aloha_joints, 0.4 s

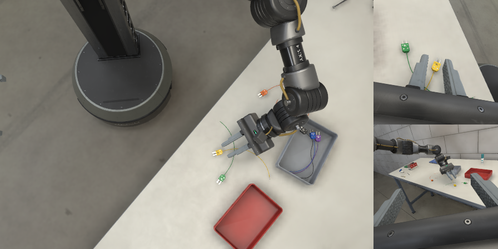R joints 35 41 -26 121 -50 18 -115, 451 -85 1195, 5 100 -7, 100 -5 0, 110. L joints 49 55 -62 52 -59 40 -165, 558 440 911, 31 -75 -58, -92 -38 0, 26. Torso joints 847. Camera 665 311 1855, -20 1 -98, 9 100 -1
[0.861, 0.960, -1.076, 0.901, -1.030, 0.705, -2.888, 0.23, 0.615, 0.714, -0.459, 2.120, -0.871, 0.321, -2.009, 1.00, 0.847]

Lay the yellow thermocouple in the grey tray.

[0.905, 0.930, -1.194, 0.857, -0.987, 0.771, -2.891, 0.24, 0.615, 0.714, -0.459, 2.118, -0.871, 0.323, -2.011, 1.00, 0.847]
